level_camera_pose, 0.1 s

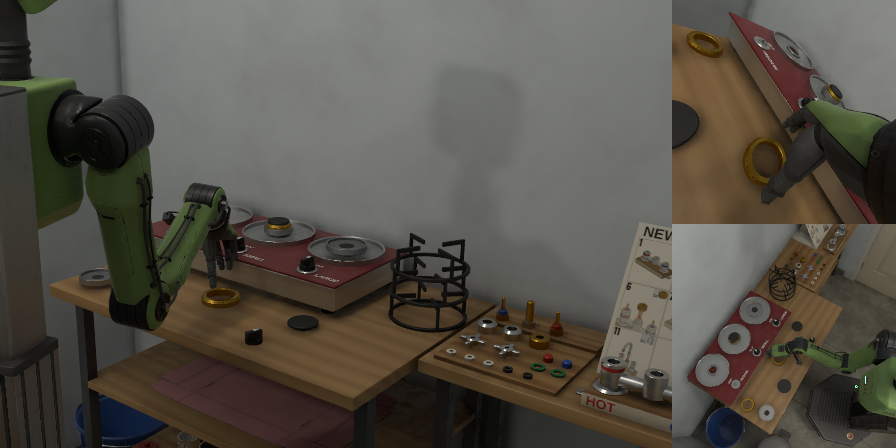R -242 693 1820, 8 100 -1, 12 0 99, 96, tips 15 -11 124, 24 104 125, 6 104 125, -10 40 66. Base. Camera 1559, 1 30 95, 100 -2 0
R440673705508600499512500599096t500500500i500500500m500500500r500500500 B500500500

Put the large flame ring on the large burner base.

R440675705507600499512500599096m500500501
